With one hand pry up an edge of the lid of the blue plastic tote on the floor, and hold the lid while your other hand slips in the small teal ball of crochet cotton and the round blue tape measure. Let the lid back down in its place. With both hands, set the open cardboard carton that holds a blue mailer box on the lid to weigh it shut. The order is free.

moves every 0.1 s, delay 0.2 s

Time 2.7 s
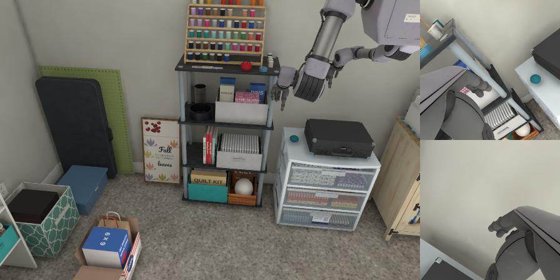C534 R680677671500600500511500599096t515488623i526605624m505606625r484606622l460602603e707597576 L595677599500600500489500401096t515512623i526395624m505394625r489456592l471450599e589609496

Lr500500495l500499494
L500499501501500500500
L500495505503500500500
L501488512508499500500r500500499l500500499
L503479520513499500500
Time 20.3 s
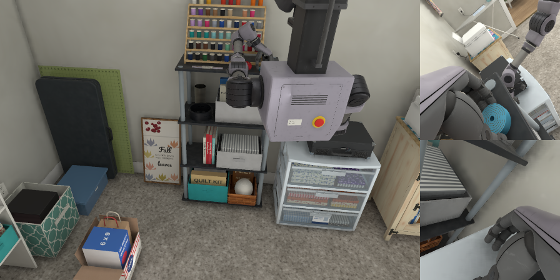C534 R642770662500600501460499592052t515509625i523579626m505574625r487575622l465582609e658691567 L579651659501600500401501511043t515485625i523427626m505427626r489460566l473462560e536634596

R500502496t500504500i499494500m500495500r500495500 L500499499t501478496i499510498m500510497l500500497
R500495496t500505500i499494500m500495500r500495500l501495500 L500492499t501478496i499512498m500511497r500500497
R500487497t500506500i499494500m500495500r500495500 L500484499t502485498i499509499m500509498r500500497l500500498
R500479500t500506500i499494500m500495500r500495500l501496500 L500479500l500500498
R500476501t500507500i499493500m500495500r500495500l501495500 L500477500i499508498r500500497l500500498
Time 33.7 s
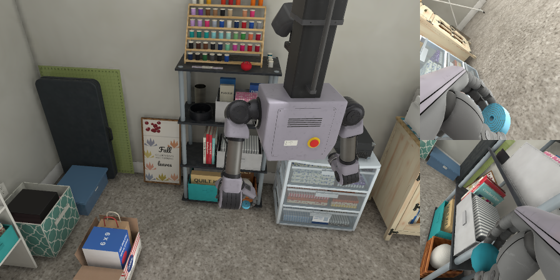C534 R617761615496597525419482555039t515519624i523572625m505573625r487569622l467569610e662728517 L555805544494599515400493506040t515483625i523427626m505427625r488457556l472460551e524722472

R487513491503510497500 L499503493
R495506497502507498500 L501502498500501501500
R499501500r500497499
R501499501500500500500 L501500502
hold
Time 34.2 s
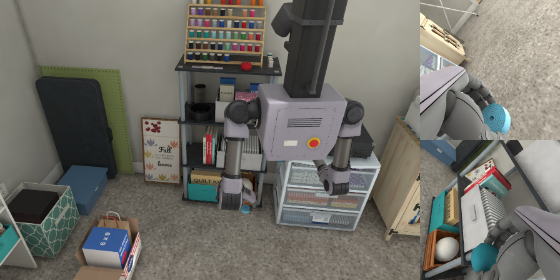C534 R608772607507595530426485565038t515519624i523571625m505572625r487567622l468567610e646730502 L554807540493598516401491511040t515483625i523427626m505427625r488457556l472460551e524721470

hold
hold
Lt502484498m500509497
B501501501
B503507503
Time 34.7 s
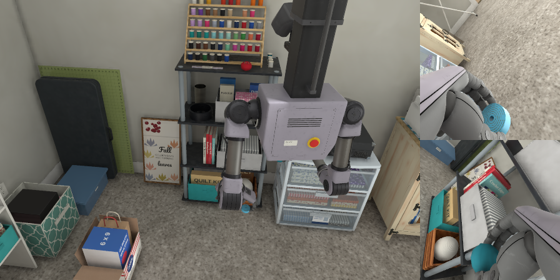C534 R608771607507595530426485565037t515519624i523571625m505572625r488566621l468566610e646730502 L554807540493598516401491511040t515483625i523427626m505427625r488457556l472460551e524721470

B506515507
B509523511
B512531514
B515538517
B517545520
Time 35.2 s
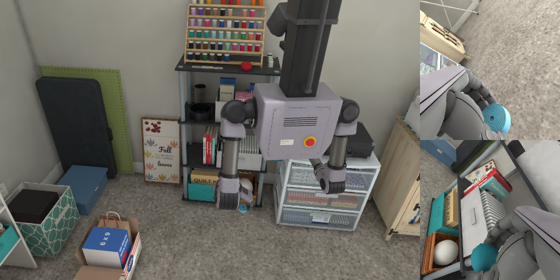C534 R601771609506595530425485564037t515519624i523571625m505572625r488566621l468566610e640730505 L548807541492598516401491509040t516483625i523428626m505428625r488457556l472460551e519721471

B519550523
B521555525
B522558526
B523563529
B524566530
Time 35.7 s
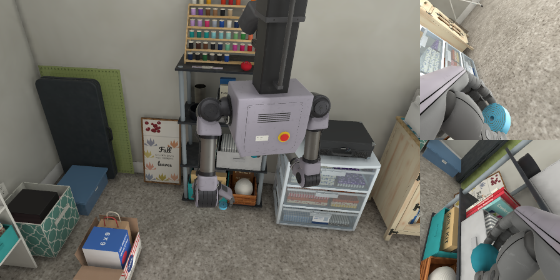C534 R567771618504595531420485558037t515519624i523571625m505572625r488566621l468566610e614730517 L520807546491598515400491502040t516483625i523428626m505428625r488457556l472460551e496721473

B524566530
B525567530
B525567530
B524564529
B523563529
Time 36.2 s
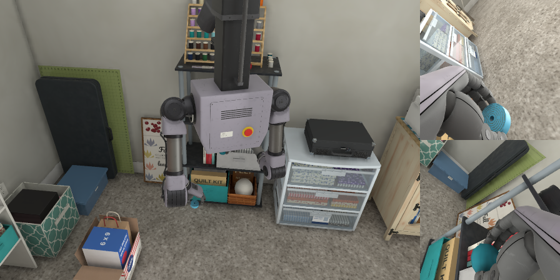C534 R523771624501595531415485550037t515519624i523571625m505572625r488566621l468566610e577730530 L484807548490598514401491492040t516483625i523428626m505428625r488457556l472460551e464721473

B522558527
B520553524
B518548522
L504500500 B516543520
B514535516
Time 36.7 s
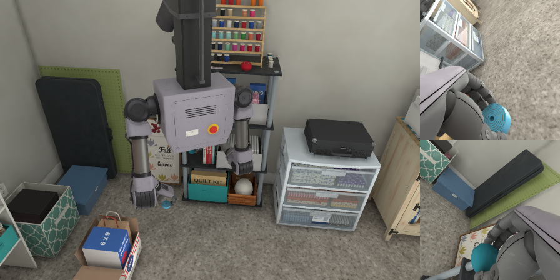C534 R472771627497595531410485540037t515519624i523571625m505572625r488566621l468566610e541730538 L441807546488598513402491481040t516483625i523428626m505428625r488457556l472460551e435721470

Lt500484497i500507499 B511528513
B508521510
B505513506
B503505502
B504503501
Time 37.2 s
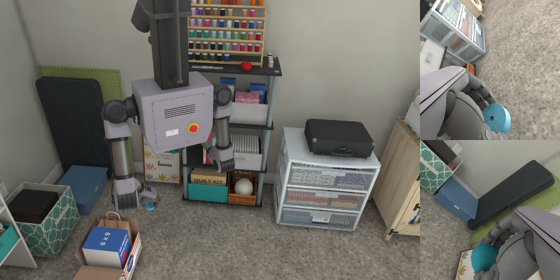C534 R447771625495595530407485534037t515519624i523571625m505572625r488566621l468566610e520730541 L421807544487598513404491475040t515483625i523428626m505428625r488457556l472460551e418721467

B510505502
B518510504
B526515506
B532520508
B538524510
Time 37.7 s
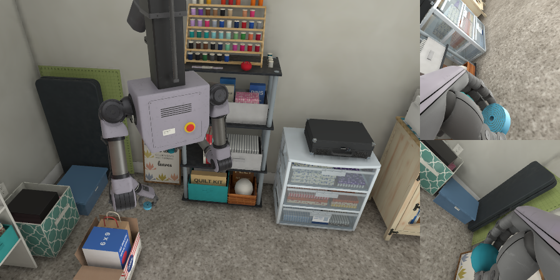C534 R442771627495595530407485533037t515519624i523571625m505572625r488566621l468566610e515730544 L417807545487598512404491474040t515483625i523428626m505428625r488457556l472460551e414721469

B543527511
B548529512
B552531513
B556534514
B558535515
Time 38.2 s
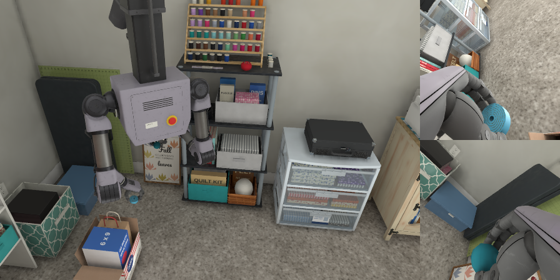C534 R417771640494595530406485530037t515519624i523571625m505572625r488566621l468566610e493730560 L395807557487598512405491470040t515483625i523428626m505428625r488457556l472460551e395721481

B561537516
B561537516
B560537515
B559536514
Lt502484497 B557534514
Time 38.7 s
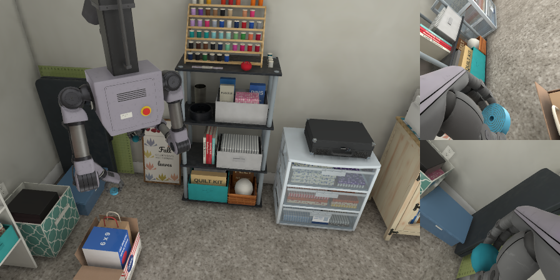C534 R383771657492595530404485525037t515519624i523571625m505572625r488566621l468566610e460730582 L365807573486598511407491466040t515483625i523428626m505428625r488457556l472460551e367721498

B554532514
Rt502521495i500490498m500494498r500499500 B550530513
B545528511
B540525510
B533520509
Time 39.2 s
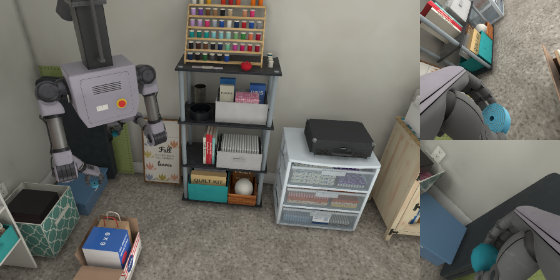C534 R342771674491595529403484519037t515519624i523571625m505572625r488566621l468566610e428730601 L329807589485598510409491460040t515483625i523428626m505428625r488457556l472460551e339721512

B526518507
B515512505
B504505503
hold
hold
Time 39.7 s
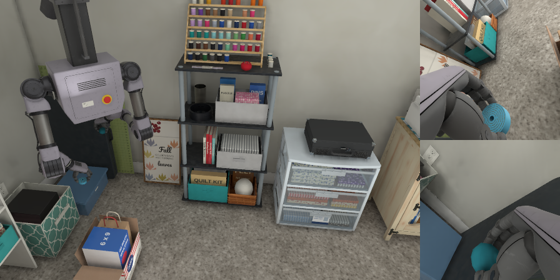C534 R321771680490595529403484516037t515520624i523571625m505572625r487567622l468566610e409730610 L310807595485598510410491457040t515483625i523428626m505428625r488457556l472460551e323721519

hold
hold
hold
hold
hold
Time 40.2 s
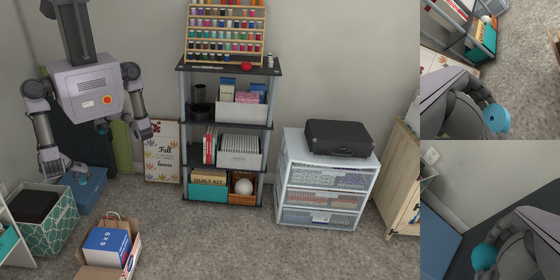C534 R322771679490595529403484516037t515520624i523571625m505572625r487567622l468566610e409730610 L311807594485598510410491457040t515483625i523428626m505428625r488457556l472460551e323721518

hold
hold
hold
hold
R501502500 L501502500
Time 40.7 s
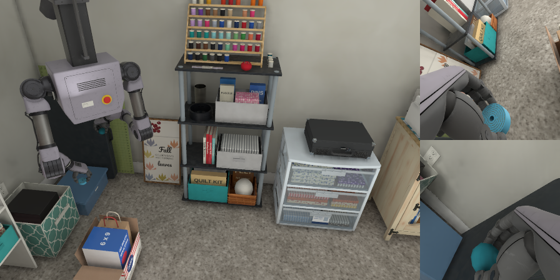C534 R322771679490595529403485516037t515520624i523571625m505572625r487567622l468566610e409730610 L311807594485598510410491457040t515483625i523428626m505428625r488457556l472460551e323721518

R500505500e500505500 L500505500e500505500
R500509500e500511500 L499509500e500510499
R500513500e500515500 L500513500e500515499
R500518500e500518500 L500518500e500518500
R500522500e500520500 L500522500e500521501
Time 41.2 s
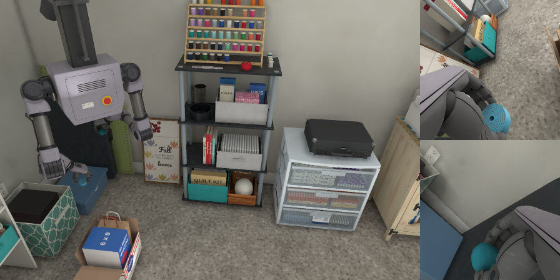C534 R322773679490595529403485516037t515520624i523571625m505572625r487567622l468566610e409732610 L311809594485598510410491457040t515483625i523428626m505428625r488457556l472460551e323723518

R500524500e499521500 L500525500e500522501
R500525500t501519496i500489498r500498499e500521500 L500525500e500522502
R500524500e500521500 L500524500e500522501
R500522500e500521500 L500521500e500521500
R500521500e500521500 L500520500e500521500
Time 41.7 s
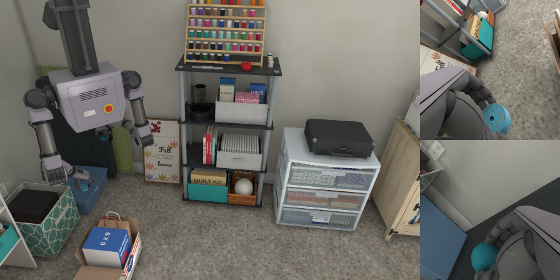C534 R322786679490595529403485516037t515520624i523571625m505572625r487566622l468566610e409742610 L311822594485598510410491457040t515483625i523428626m505428625r488457556l472460551e323734519

R500520500e500521500 L500521500e500521500
R500519500e500521500 L500520500e500521499
R500521500e500522500 L500521500e500521499
R500521500e500521500 L500521500e500521500
R500521500e500521500 L500521500e500521500
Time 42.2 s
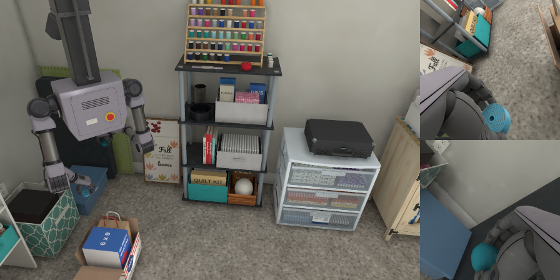C534 R322797679490595529403485516037t515520624i523571626m505572625r487566621l468566610e409754610 L311833594485598510410491457040t515483625i523428626m505428625r488457556l472460551e323745519

R500520500e500521500 L500519500e500520499
R500521500e500521500 L500521500e500520500
R500520500e500521500 L500521500e500520500
R500521500e500521500 L500521500e500521500
R500521500e500521500 L500520500e500521499
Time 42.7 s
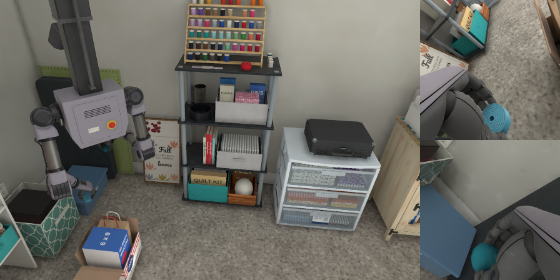C534 R322808679490595529403485516037t515520624i523571626m505572625r487566621l468566610e409765610 L311844594485598510410491457040t515483625i523428626m505428625r488457556l472460551e323757519

R500521500e500521500 L500521500e500521500
R500521500i500489498r499499500e500521500 L500521500e500520500
R500522500i500489498e500521500 L500522500e500521500
R500518500i500489498e500520500 L500518500e500520499
R500519500i500489497e500521500 L500520500e500520499
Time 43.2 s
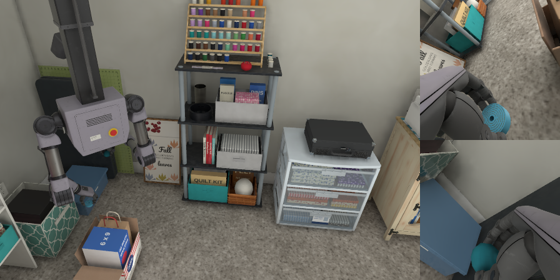C534 R322820679490595529403485516037t515520624i523571626m505572625r487566621l468566610e409776610 L311856594485598510410491457040t515483625i523428626m505428625r488457556l472460551e323768519

R500521500e500521500 L500521500e500521500
R500522500e500521500 L500521500e500521500
R500521500e500521500 L500520500e500521500
R500520500e500521500 L500521500e500521500
R500520500e500521500 L500520500e500521500
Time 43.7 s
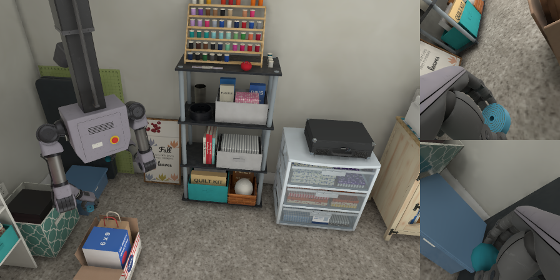C534 R322831679490595529403485516037t515520624i523571625m505572625r487567621l468566610e409787610 L311867594485598510410491457040t515483625i523428626m505428625r488457556l472460551e323779519

R500518500e500521500 L500518500e501520499
R500514500e500521501 L500514500e501519497
R500509500i500489498e500514501 L500510500e500513498
R500505500i500489498r499498500e500507500 L500505500e500506500
Ri500489498r499498500
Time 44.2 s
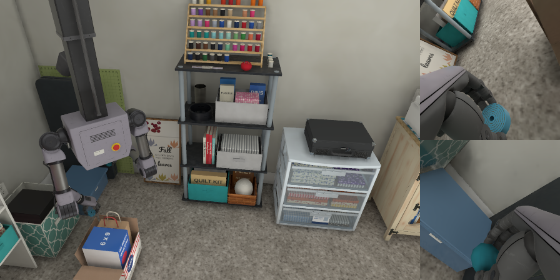C534 R322841679490595529403485516037t515520624i523571625m505572625r487567621l468566610e409799610 L311877594485598510410491457040t515483625i523428626m505428625r488457556l472460551e323790519

Ri500489498r499498500
Ri500489497 L500501500
Ri500489497
Ri500489497r500498499
R501504500499501500500i500489498 L502507503499500499500
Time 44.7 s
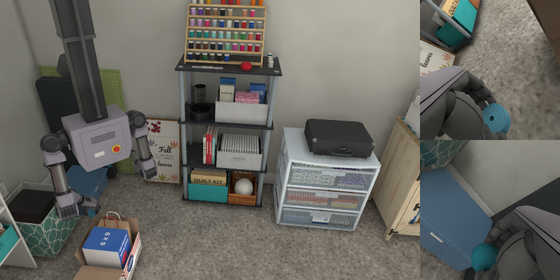C534 R322842679490595529403485516037t515519624i523571626m505572625r487567622l468566610e409800610 L311878594485598510410491457040t515483625i523428626m505428625r488457556l472460551e323791518

R503510499497502500500i500489498 L506519507498500498500
R505516499495503500500i500489498r499499500 L513530511497499496500
R508522499493505500500i500489497r499499500 L521537516496500494500t501483497i500507498
R510526498492507500500i500489497r499499500 L528538519495501493500t501481496i500508498m499509497
R511527497492507500500i500489497r499498499 L533534521495502493500t501479496i500509498m499510497
